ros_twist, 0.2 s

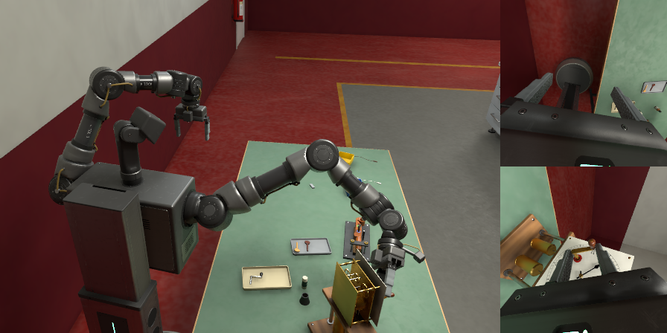R -51 -784 233, -88 7 -48, -47 -30 83, 43. L 456 -39 371, 0 0 -100, 0 -100 0, 110. Base. Camera -935 -640 1105, 84 22 -50, 26 -97 1

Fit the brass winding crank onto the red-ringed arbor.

right_twist: {linear: {x: 0.004, y: 0.004, z: -0.002}, angular: {x: -0.14, y: 0.22, z: 0.02}}
right_gripper: {position: 0.033}
left_twist: {linear: {x: 0.000, y: 0.000, z: 0.000}, angular: {x: 0.00, y: 0.00, z: 0.00}}
left_gripper: {position: 0.110}
cmd_vel: {linear: {x: 0.000, y: 0.000}, angular: {z: 0.00}}
